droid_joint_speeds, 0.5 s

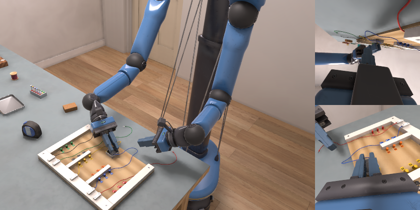R joints -10 28 58 63 -68 97, 631 73 41, 20 87 -44, 98 -22 0, 13. L joints 16 6 95 61 -86 103, 548 147 66, 39 -79 -47, 90 43 2, 0. Torso joints 639. Camera 1115 710 821, -61 -54 -58, -69 72 6

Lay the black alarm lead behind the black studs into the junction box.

[0.02, -0.04, 0.24, -0.11, -0.11, 0.17, 1.00, -0.32, -0.06, 0.12, -0.15, 0.11, 0.17, 0.57, 0.000]
